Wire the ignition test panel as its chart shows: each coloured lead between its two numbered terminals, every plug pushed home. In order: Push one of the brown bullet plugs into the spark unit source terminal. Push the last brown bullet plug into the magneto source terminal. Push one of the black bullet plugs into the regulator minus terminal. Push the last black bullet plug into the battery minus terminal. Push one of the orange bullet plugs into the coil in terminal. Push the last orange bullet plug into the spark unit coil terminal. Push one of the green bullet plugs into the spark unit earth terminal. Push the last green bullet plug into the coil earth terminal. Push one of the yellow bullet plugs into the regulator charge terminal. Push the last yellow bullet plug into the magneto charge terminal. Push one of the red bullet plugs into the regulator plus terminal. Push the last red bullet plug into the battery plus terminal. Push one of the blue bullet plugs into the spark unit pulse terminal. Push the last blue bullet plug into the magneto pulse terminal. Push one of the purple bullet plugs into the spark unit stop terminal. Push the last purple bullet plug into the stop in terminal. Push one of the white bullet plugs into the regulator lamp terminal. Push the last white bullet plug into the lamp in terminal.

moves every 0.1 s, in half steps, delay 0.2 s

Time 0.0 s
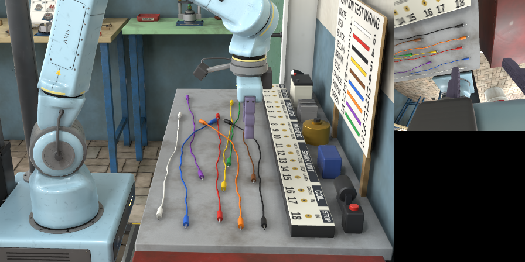C522 R523597493500600501496501400072e450520517

hold
B500503500
B500512500
B500525500
B500537500
B500546500
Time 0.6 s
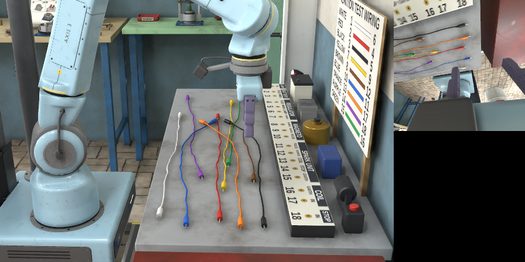C522 R523597496500600501496501400072e450520519

B500554501
B500559501
B500561500
B500561500
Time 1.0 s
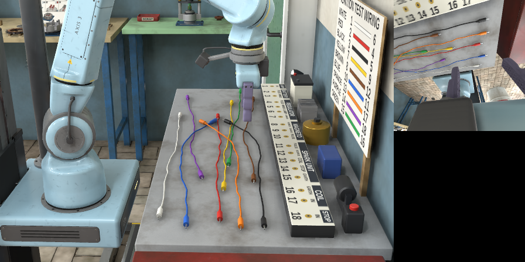C522 R524597517500600501497501400072e451520538

B500558500
B500553500
B500547500
B500538501
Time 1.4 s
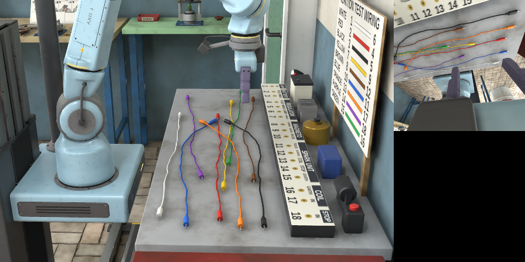C522 R525597544500600501496501400072e452520565

B500526501
B500514500
hold
hold
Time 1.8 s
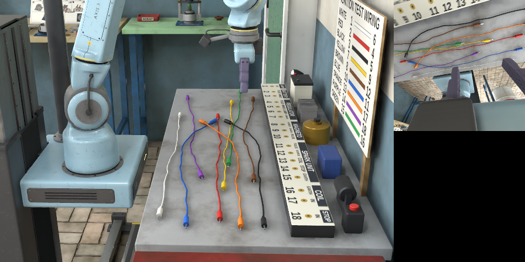C522 R526597559500600500497500400072e452520582

hold
hold
hold
R501500498498494504460
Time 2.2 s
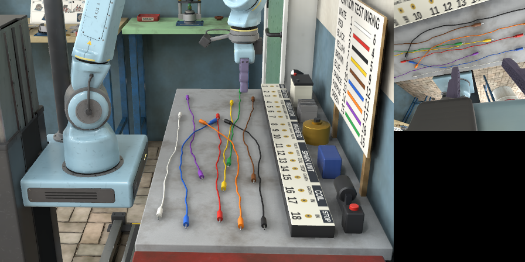C522 R526597559500600501497501400072e453520583

R501500498495488506460
R501498498491480509460
R500496496489474512460
R501498494488470514468
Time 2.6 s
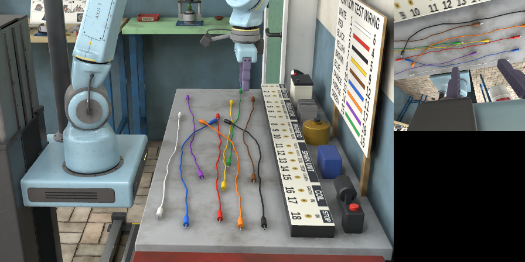C522 R526597559497600498503498400059e454520584

R501500494486470513500
R500498496486470513500
R500498496485468515500
R501498494485468515500
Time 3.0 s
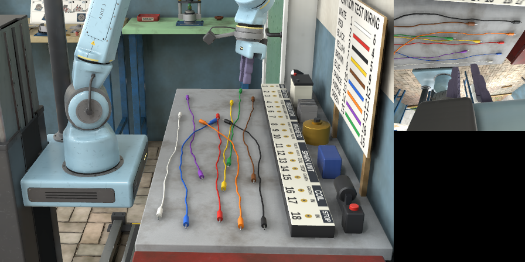C522 R526596558489598486526490404020e457521585

R501498494487468516500
R503498495487470516500
R503498495486470513500
R500498496486468513500
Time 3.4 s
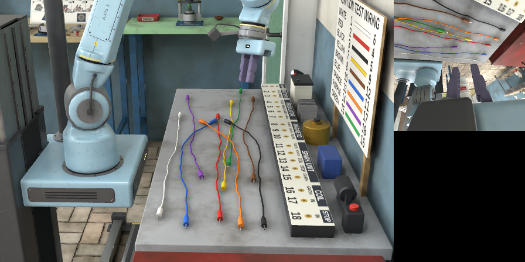C522 R526596556482595473550485415020e459522587

R500498496485468515500
R501498494485470515500
R501498494488470514500
R501498494488470514500
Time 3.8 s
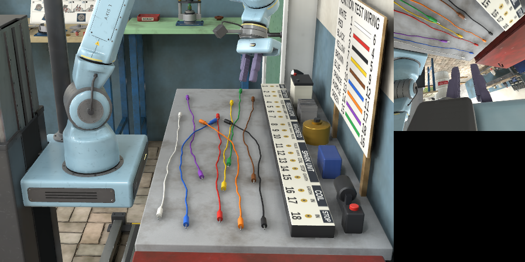C522 R527595555481589458570483431020e460522589

R503498495485468515500
R503496495485468515500
R501496494486470513500
R501498494486470513500
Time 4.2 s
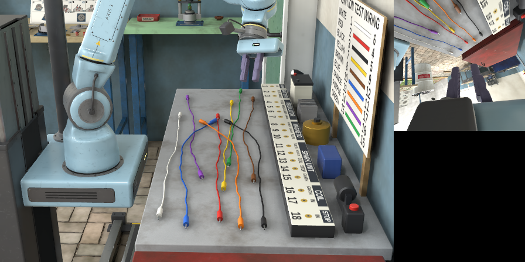C522 R527595554483582445586486452020e460523590

R501498494486468513500
R501496494487468516500
R501496494488470514500
R503498495486472513500
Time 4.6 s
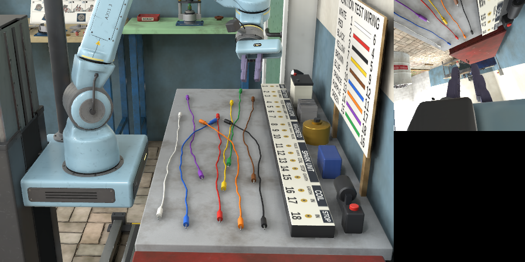C522 R527594552489574434596492475020e459522591

R503496495490476511500
R507494488495484506500
R508490480496494503500
R507492486
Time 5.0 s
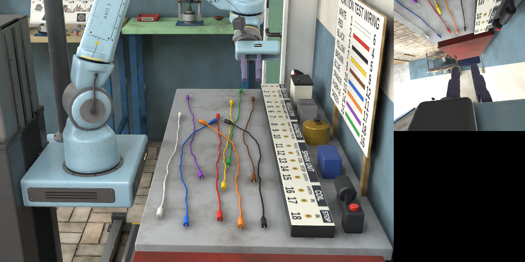C522 R528593551496568426600499495020e457522591

R503496495
hold
hold
hold
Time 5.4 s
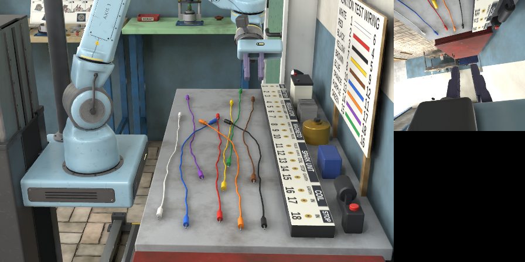C522 R529592548497567426600500496020e457522591

hold
R500506500
R500516500e500516504
R500528500e498530504
R500536500e497540501
R501542498e500542500
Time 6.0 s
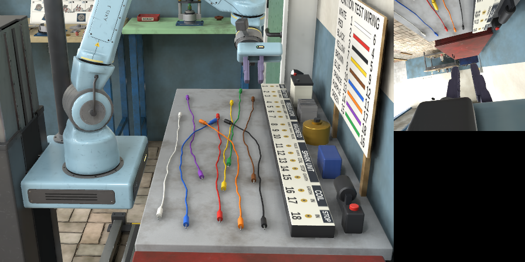C522 R529594548497567426600500496020e458523591

R502552501e504544500
R502552501e504542500
R500544500e502540501
R498536499e497538501
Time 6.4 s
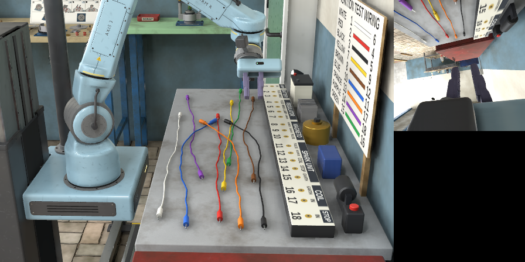C522 R529605549497567426600500496020e458532591

R500536500e497538501
R500540500e500540500
R500540500e498540499
R500540500e498540499
